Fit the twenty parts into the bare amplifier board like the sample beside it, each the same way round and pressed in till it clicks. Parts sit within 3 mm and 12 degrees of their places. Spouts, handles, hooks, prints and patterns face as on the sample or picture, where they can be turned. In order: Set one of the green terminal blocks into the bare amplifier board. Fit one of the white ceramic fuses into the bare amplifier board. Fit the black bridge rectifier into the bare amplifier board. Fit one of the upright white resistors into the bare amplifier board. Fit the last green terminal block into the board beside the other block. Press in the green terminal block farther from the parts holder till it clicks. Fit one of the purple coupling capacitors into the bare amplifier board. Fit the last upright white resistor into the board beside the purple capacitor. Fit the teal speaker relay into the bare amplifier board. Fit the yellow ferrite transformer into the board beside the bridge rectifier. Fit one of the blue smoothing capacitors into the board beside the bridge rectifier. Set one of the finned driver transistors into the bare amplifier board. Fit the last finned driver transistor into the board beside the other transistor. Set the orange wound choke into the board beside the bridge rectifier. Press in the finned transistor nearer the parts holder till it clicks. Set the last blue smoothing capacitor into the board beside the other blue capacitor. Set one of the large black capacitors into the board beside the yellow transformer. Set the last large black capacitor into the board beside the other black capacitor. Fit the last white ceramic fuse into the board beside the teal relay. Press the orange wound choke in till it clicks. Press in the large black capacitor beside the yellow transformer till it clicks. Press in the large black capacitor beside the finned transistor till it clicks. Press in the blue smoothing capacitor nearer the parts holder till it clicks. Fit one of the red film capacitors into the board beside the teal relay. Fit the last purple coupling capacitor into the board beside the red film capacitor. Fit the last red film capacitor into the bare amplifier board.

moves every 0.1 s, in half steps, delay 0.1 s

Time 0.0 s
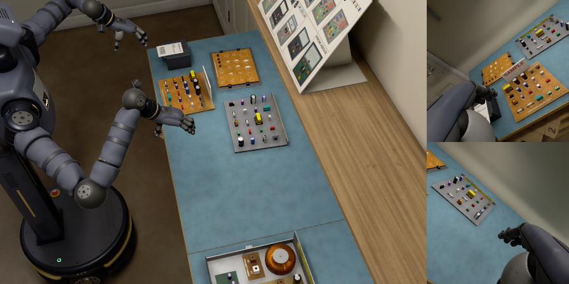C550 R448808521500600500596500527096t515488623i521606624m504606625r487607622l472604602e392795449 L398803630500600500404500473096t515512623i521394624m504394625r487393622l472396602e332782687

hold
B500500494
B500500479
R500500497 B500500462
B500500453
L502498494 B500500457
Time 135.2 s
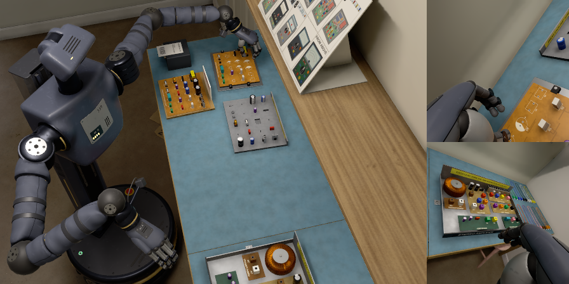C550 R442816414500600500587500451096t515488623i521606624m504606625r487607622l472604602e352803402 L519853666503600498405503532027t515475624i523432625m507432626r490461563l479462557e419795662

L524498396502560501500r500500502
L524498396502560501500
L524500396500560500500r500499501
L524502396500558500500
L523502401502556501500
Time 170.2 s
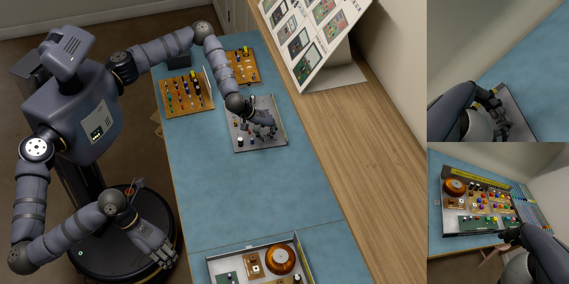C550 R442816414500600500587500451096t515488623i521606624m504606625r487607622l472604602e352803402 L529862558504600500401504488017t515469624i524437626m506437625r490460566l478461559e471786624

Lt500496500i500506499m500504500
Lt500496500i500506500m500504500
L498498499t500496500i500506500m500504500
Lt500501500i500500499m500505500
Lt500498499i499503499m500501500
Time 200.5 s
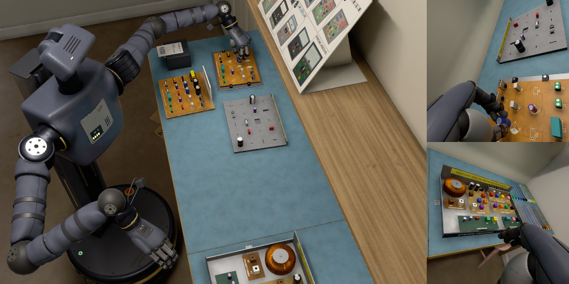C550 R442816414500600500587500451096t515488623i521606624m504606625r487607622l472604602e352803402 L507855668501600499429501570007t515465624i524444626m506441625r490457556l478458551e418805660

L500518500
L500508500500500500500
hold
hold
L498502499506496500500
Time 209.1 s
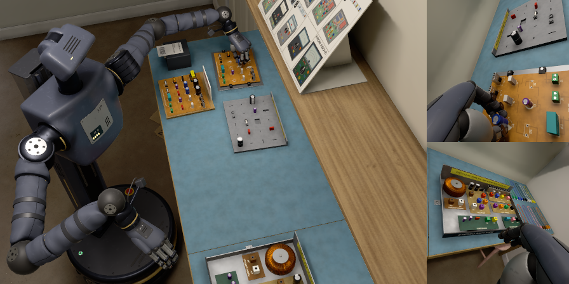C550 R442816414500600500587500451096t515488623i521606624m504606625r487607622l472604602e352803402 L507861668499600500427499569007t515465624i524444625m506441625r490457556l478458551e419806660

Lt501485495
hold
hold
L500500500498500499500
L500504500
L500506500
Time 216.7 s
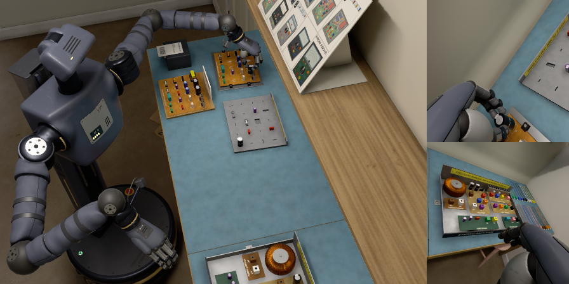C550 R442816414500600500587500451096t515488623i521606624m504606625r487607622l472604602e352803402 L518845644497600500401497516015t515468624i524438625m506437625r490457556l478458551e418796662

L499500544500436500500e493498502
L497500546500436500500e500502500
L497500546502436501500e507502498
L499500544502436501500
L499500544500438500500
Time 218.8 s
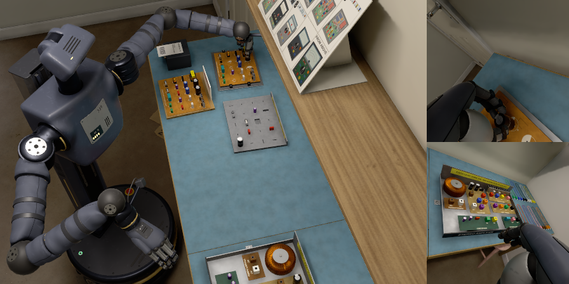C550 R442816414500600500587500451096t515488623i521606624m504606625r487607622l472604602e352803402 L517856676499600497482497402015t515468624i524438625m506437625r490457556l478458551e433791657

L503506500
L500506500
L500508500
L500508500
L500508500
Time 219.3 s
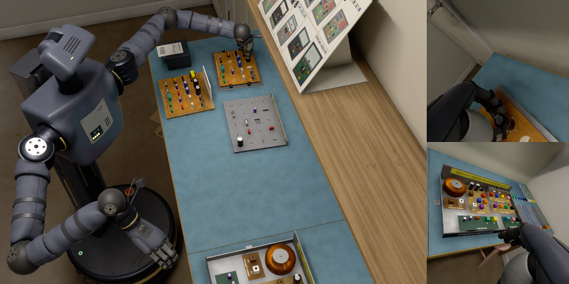C550 R442816414500600500587500451096t515488623i521606624m504606625r487607622l472604602e352803402 L517858676500600497484497401015t515468624i524438625m506437625r490457556l478458551e434791657

L500508500
hold
hold
hold
L500510500t502474490i497513496m499513495
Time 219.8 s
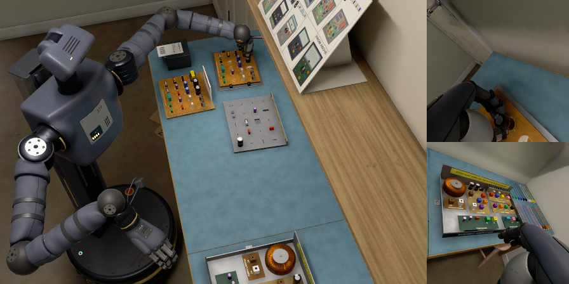C550 R442816414500600500587500451096t515488623i521606624m504606625r487607622l472604602e352803402 L517859676500600497484497401015t515468624i524438625m506437625r490457556l478458551e434791657

L500518500t503472488i497514495m499514494
L499524502t503471488i497514495m500515494
L499530502
L499534502t504471488i498514495m500514494
L500536503
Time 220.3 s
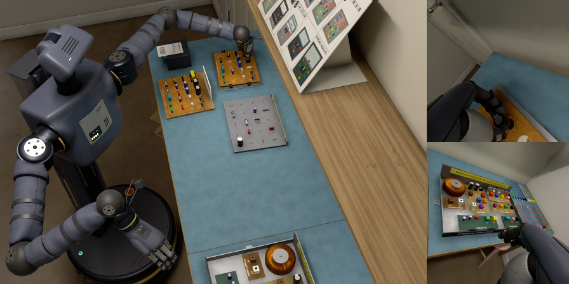C550 R441816413500600500587500451096t515488623i521606624m504606625r487607622l472604602e352803402 L517859676501600498484498401015t514467624i523438625m506437625r490457556l478458551e435790656

hold
L497526503
hold
hold
L500520503
L499512502
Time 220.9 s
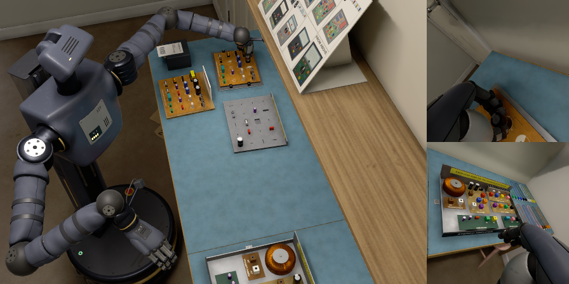C550 R441816413500600500587500451096t515488623i521606624m504606625r487607622l472604602e352803402 L517861676501600498484499401014t515467624i524439625m506436624r490457556l478458551e435790656

L499508502497500503500
L499506502t502478492i498510497m500511496
L500504500t501492498i499503499m500504499
Lt500501500i500499500m500499500
Lt500502500i500498500m500498500
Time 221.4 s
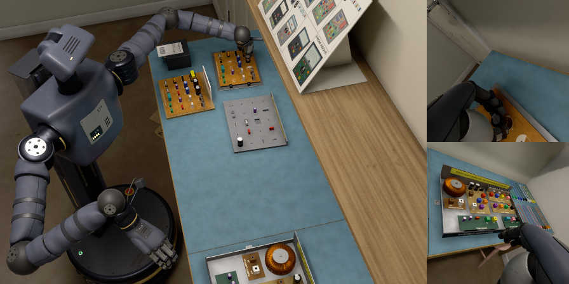C550 R442816414500600500587500451096t515488623i521606624m504606625r487607622l472604602e352803402 L517860676500600497484497401015t515468624i524438625m506436625r490457556l478458551e435791656

Lt500503500i500497500m500496500
Lt500504500i500496500m500495500
Lt500506500i500494500m500492501r500502504l500501504
Li500496500m500491501r500501504l500501503
Lm500490502r500502507l501502506
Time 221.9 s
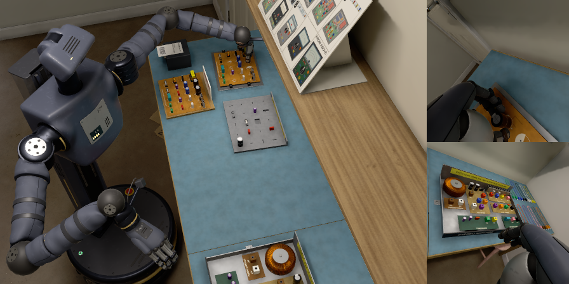C550 R442816414500600500587500451096t515488623i521606624m504606625r487607622l472604602e352803402 L517861675500600497484497401026t515474624i524432625m506434624r490458558l478459552e435790656

Lm501490502l500501503
Lm501489502r500500504l500500503
Lm501489502r500500502l500500502
L499500507m501488503r500500502
L501492508m501487503l501500502e494508500
L500480506r500500502
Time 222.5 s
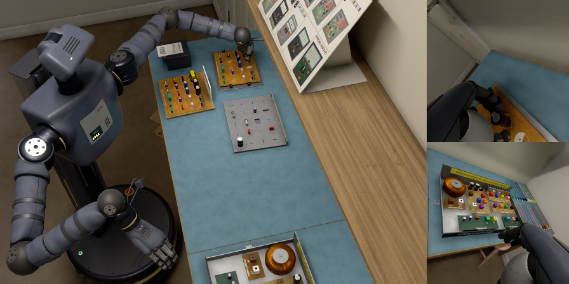C550 R442816414500600500587500451096t515488623i521606624m504606625r487607622l472604602e352803402 L517861675499600497484497401029t515476624i524431625m506431624r490459564l478461558e435790656

L497466495m500490502l501500501
L497458476t500502500i500497500m500495500
L495468451m500506499
L493484425m500509498
L491494407m499509499
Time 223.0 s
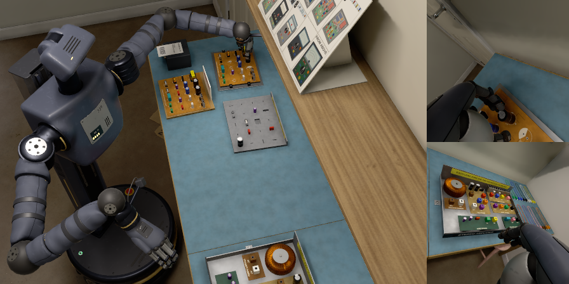C550 R442816414500600500587500451096t515488623i521606624m504606625r487607622l472604602e352803402 L516852670500600497484497401038t515477624i524429625m507419627r490459566l479461559e433791657

L490500396
L490500390499502502500
L489500387
L488500389
L488500389
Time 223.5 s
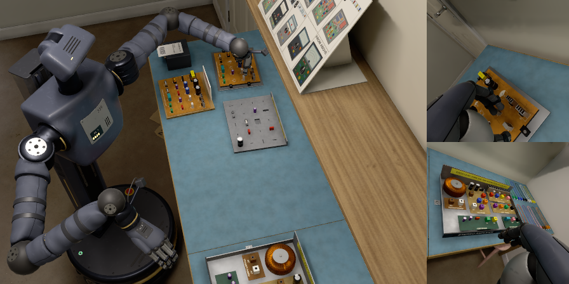C550 R442816414500600500587500451096t515488623i521606624m504606625r487607622l472604602e352803402 L514852641499600497483497401034t515478624i524428625m506428625r490459566l479461559e439790654

L490500390500502500500
L490500390e554488462
Re496496499 L491500389e559484453
L491500389499502502500e560486449
L490498390e559490445
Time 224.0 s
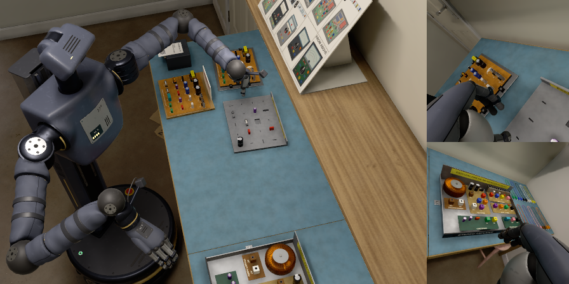C550 R442816414500600500587500451096t515488623i521606624m504606625r487607622l472604602e352802402 L511852610500600498482498402034t515478624i524428625m506428625r490459566l479461559e453787645

L488500389e561490433
L488500389e558488431
L490500390e556490421
L490500390499502502500e551494417
L490502393e545500415
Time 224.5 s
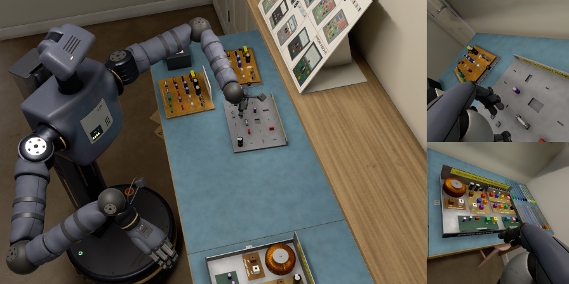C550 R442816414500600500587500451096t515488623i521606624m504606625r487607622l472604602e352802402 L507852580499600498482497402034t515478624i524428625m506428625r490459566l479461559e470784625

L491508404e536500422
L492512418
L493514444
L496510468498502499500e509496468
L499506486
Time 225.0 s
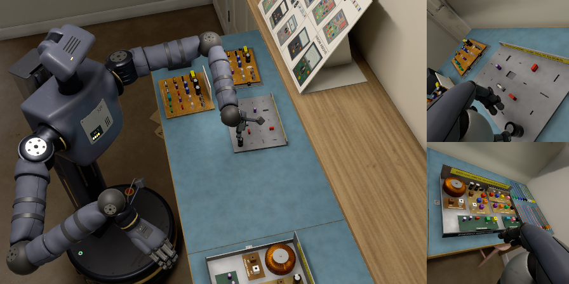C550 R442816414500600500587500451096t515488623i521606624m504606625r487607622l472604602e352802402 L505854555499600498481497402034t515478624i524428625m506428625r490459566l479461559e479785605

hold
hold
hold
L500506500
L498514499
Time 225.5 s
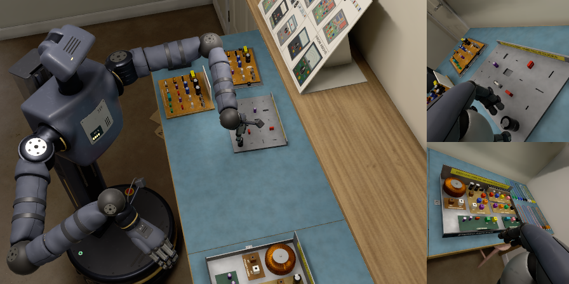C550 R442816414500600500587500451096t515488623i521606624m504606625r487607622l472604602e352803402 L505855553499600497480497402034t515478624i524428625m506428625r490459566l479461559e479784603

L498518499
L498518499
L498514499
L500508500t500497500i500503500m500505500
L500504500t500496500i500504500
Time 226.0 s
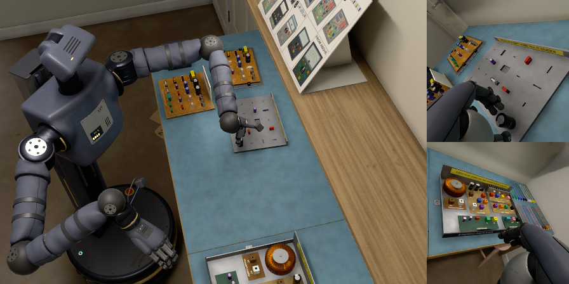C550 R442816414500600500587500451096t515488623i521606624m504606625r487607622l472604602e352803402 L505859553499600497480497402034t515478624i524428625m506428625r490459566l479461559e480786602

Lt500496500i500504500m500505500
Lt500496500i500504500m500505500
Lt500496500i500504500m500505500
Lt500496500i500504500m500506500
Lt500496500i500504500m500506500
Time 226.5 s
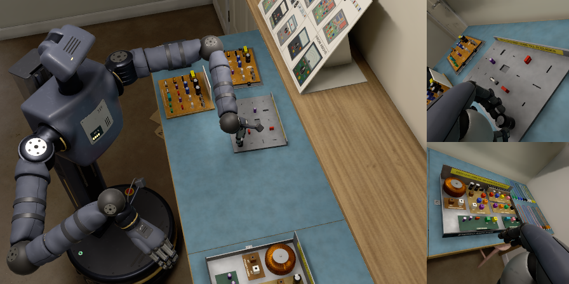C550 R442816414500600500587500451096t515488623i521606624m504606625r487607622l472604602e352803402 L505860553499600497480497402021t515472624i524435625m506437626r490459566l479461559e480787602

Lt500501500i500504500m500501499
Li500504500
Lt500495499i499501500m500504499
Lt501486497i499502499m500507498r500500498l500500498
Lt501483496i499504499m500508498r500500497
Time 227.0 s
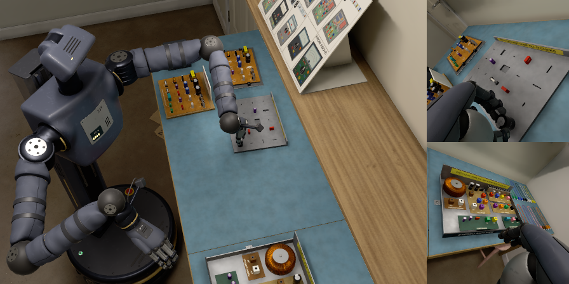C550 R442816414500600500587500451096t515488623i521606624m504606625r487607622l472604602e352803402 L505859553499600497480497402018t515472625i524438626m506439625r490459566l479461559e480787602

L500498500t501485496i499505498l501500497
L500492500i499507498m500508497r500500497
L499484502t500487496m500509496r500500497l501500498
L500476503l500500498
L500468506500502500500r500500497l500500498
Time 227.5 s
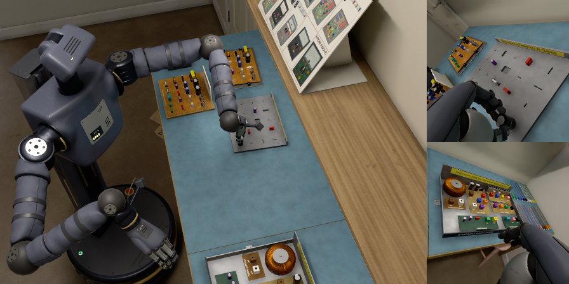C550 R442816414500600500587500451096t515488623i521606624m504606625r487607622l472604602e352803402 L504857553499600497480497402016t516469624i524437625m506439626r490460562l479460556e479786603

L503452524500510500500e489460528
L506440548500518500500i499506498r500500497l500499498e478446553
L508450573500526500500
L509470596500536500500t501485496i499507498m499510496r500499498l500499498
L513486610500542500500t501483495
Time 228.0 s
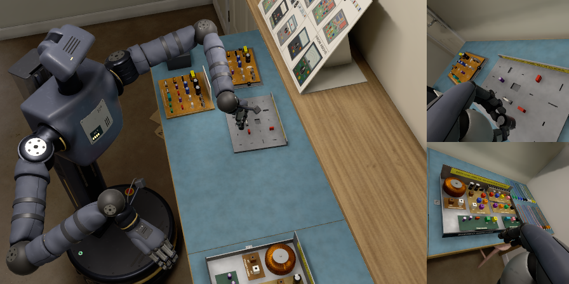C550 R442816414500600500587500451096t515488623i521606624m504606625r487607622l472604602e352802402 L506845566499600497464497407016t515469624i524437625m506439626r490460558l479460553e475777614

L514496615500542500500t501481494i498508498m499511495r499499499
L514502615502544501500i498508497m500511495r499499499l500499499
L512500614502544501500t501482494
L512500614501544498500i499509497r500499499
L514500615500544497500
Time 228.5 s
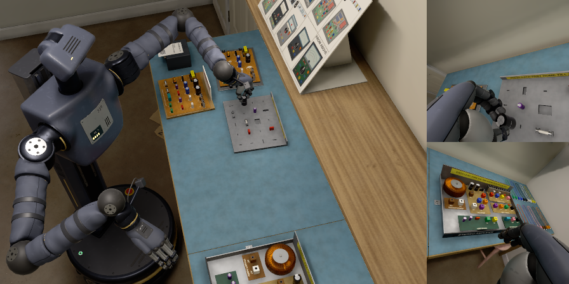C550 R442816414500600500587500451096t515488623i521606624m504606625r487607622l472604602e352802402 L510844598497600497429496430015t516469624i523437625m506440626r490458557l478458551e451785646

L512500617500544500500
L512500617500544500500e399546540
L514500615501544498500e408540529
L512500614501546498500e426530518
L511500615500546500500e445520511
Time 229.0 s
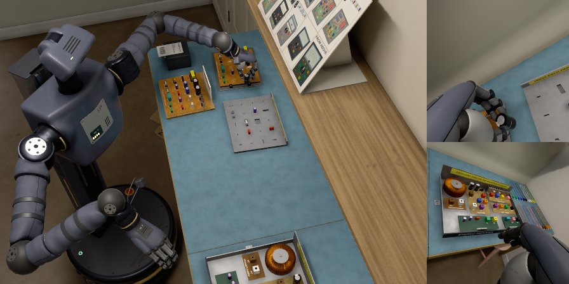C550 R442816414500600500587500451096t515488623i521606624m504606625r487607622l472604602e352802402 L514844630497600498406496465015t516469624i524437625m506440626r490458556l478458551e423798660

L514500615500544500500e466516505
L513502610501542498500e486510501
L513504601501540498500e501506498
L508514579501532498500
L505526555501522498500
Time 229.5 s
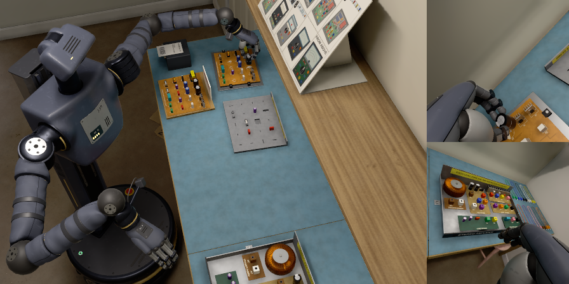C550 R442816414500600500587500451096t515488623i521606624m504606625r487607622l472604602e352802402 L517845660497600499400497504015t516469624i524437625m506440626r490458556l478458551e415802661

L503540530503512500500
L501548511503506500500
L499538502t500485495i499507498r500499499
L498524499t500488497i499505499m500509496
L498512499
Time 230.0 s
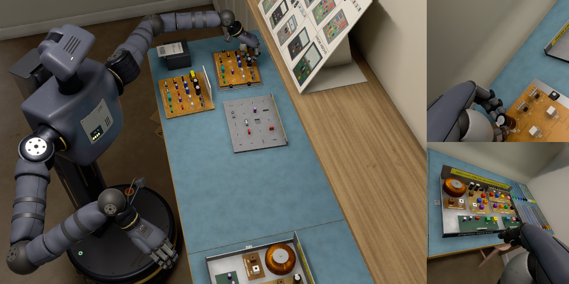C550 R442816414500600500587500451096t515488623i521606624m504606625r487607622l472604602e352802402 L518855666497600500401497512015t515469624i524437625m506440626r490457556l478458551e417802661

hold
L500500500t500487496
hold
hold
L502502501499506502500
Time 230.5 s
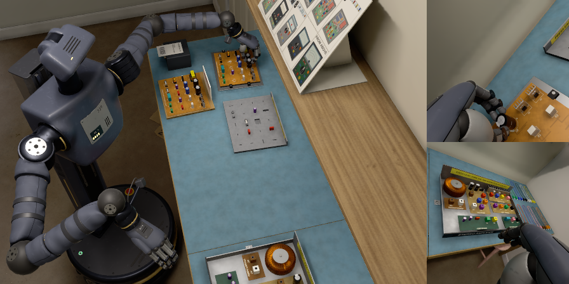C550 R442816414500600500587500451096t515488623i521606624m504606625r487607622l472604602e352802402 L518856666497600500401497512016t515469624i524437625m506440626r490457556l478458551e417802661

L505504504500512503500
L503506503
L502506501
L499506502
L500506500
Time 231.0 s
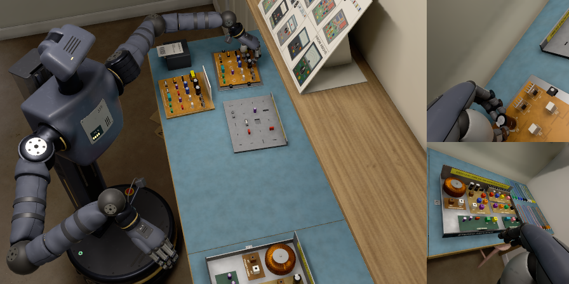C550 R442816414500600500587500451096t515488623i521606624m504606625r487607622l472604602e352802402 L518857666496600501402495517016t515469624i524437625m506440626r490457556l478458551e419802661

L500508500
L500508500
L498506499
Lt500486496i499506498m499510495
Lt500484495i499507497m499511494
